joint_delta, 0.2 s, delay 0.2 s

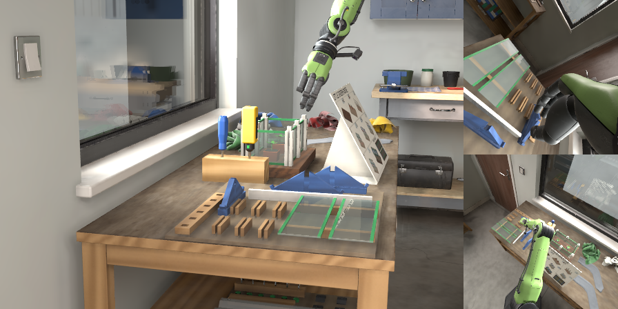R joints -57 123 79 -2 104, 537 -566 259, 5 -35 -94, 99 14 0, 22, tips 15 28 124, 23 65 125, 7 65 125, -10 40 66. Torso joints 833. Base. Camera 2146 -105 451, -90 -38 -19, -39 92 0

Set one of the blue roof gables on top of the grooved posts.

R496510508489516499t500500500i500500500m500500499r500500499 B500500500
